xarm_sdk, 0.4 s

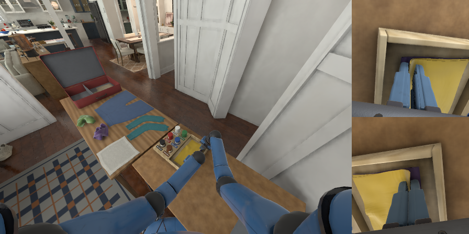R 609 -241 37, 20 21 -96, -65 -70 -29, 5. L 461 -105 35, 20 22 -96, 65 70 29, 9. Base. Camera 102 -20 877, 72 -2 -69, -4 -100 -1
right.set_servo_cartesian([608.9, -241.0, 36.6, -162.9, -0.1, -43.0])
right.set_gripper_position(45)
left.set_servo_cartesian([460.8, -104.7, 35.3, 163.0, -0.2, 137.1])
left.set_gripper_position(84)
base.move(0.0, 0.0, 0.0)

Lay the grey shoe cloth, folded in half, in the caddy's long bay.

right.set_servo_cartesian([607.2, -242.2, 40.8, -162.9, -0.2, -42.9])
right.set_gripper_position(201)
left.set_servo_cartesian([459.9, -105.0, 39.5, 163.1, -0.3, 137.2])
left.set_gripper_position(202)
base.move(0.1, 0.1, 0.0)
